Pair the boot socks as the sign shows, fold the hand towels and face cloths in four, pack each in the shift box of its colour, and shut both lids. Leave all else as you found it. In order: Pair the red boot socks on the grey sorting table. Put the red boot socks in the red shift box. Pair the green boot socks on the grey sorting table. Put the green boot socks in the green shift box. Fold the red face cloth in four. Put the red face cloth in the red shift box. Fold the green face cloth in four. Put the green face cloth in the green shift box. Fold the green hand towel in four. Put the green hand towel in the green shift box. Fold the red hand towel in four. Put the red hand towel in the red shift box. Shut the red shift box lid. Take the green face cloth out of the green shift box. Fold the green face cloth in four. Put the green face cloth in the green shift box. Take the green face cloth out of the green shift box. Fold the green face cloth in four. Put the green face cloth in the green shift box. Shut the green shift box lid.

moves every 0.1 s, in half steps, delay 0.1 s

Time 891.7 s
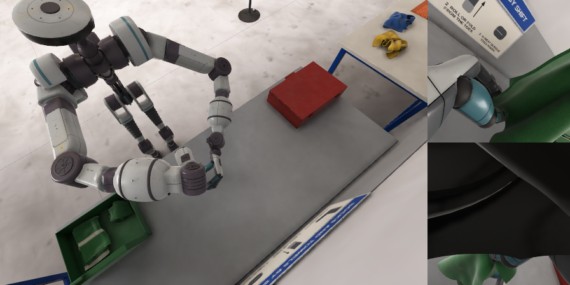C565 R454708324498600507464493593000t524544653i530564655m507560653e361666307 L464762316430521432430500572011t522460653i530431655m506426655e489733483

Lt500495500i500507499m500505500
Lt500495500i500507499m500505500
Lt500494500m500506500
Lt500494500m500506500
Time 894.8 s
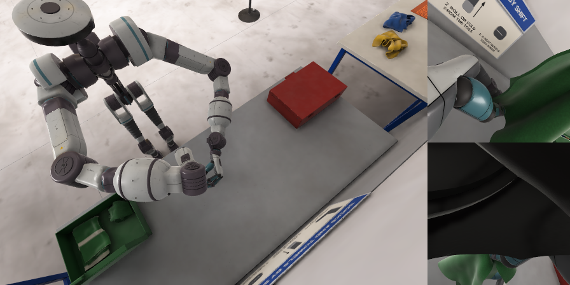C565 R454708324498600507464493593000t524544653i530564655m507560653e361666307 L464762316430520432430500572000t519453654i530437655m506438654e487735484

Le490516503
Le483524504
L500500498e477532505
Le469540504
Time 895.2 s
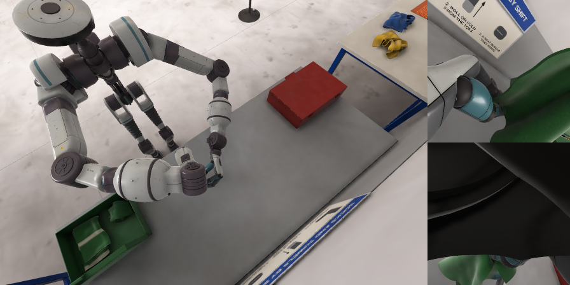C565 R454708324498600507464493593000t524544653i530564655m507560653e361666307 L464761316430520432431500572000t519453654i530437655m506438654e484740484

Le461548505
Le453556504
Le445560501
R498500498500502500500 L504500503502498498500e453548502
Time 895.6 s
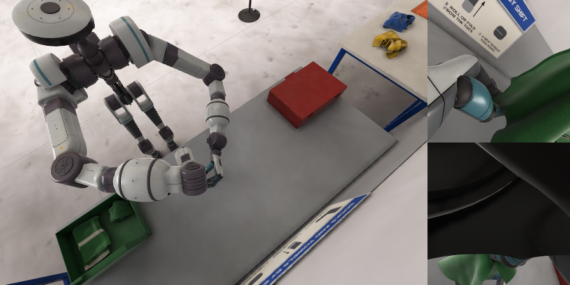C565 R454709324498600507464493593000t524544653i530564655m507560653e361667307 L464762316429520432431500572000t519453654i530437655m506438654e474751485

R497498496500508500500 L513494506504498497500e483516504
R491502493498514500500 L521492511507500493500e513488508
R489506489498522500500 L530484516509502489500e529470512
R488506484498526500500 L534478517510502487500e533462512
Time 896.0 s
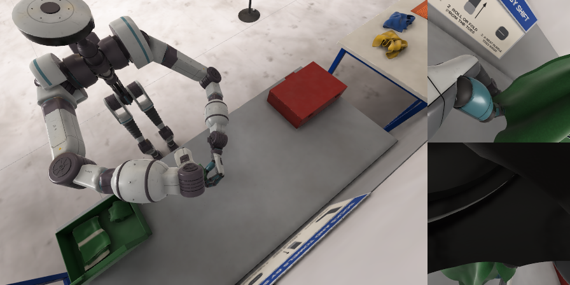C565 R453709322498600506473494596000t524543653i530564655m507560653e357667304 L468760318431527433431500572000t519453654i530437655m506438654e475750487

R486508482498528500500 L534476517512502487500
R486508482498528500500e456500480 L532476516512502487500
R488508484498528500500e456500482 L532470514512502485500
R488508484498528498500m500491495e456502482 L531470512514504486500
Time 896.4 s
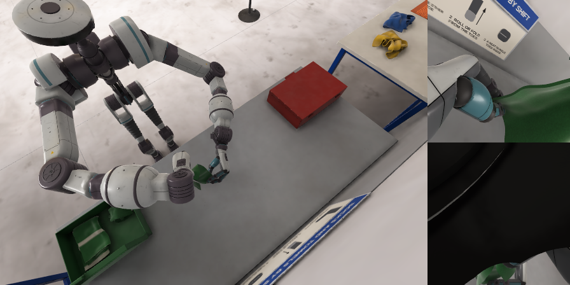C565 R451710319499600504491496600000t524543653i530564655m507560653e348667300 L475756321433538436431500573000t519453654i530437655m506438654e481743489

R490510485500526498500e458506484 L529466510514502486500
R490512483500528500500e460508485 L527468512514502486500
R490514481500528500500e459508487 L527464510514502486500
R490514481502528498500e459508487 L525458507514502484500
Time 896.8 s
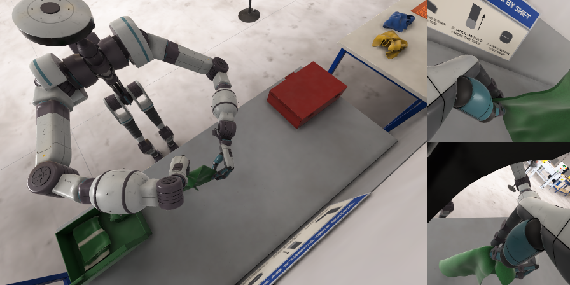C565 R449713315500600503512497599000t523543653i530564655m506560653e339668297 L481750324436551442433500574000t519453654i530437655m506438654e487735489

R490514481502528498500 L525454507515502482500
R490520483502528498500 L521456507515504482500
R494516481500526498500 L522450505514504484500
R496518481500526500500 L518450502516502484500
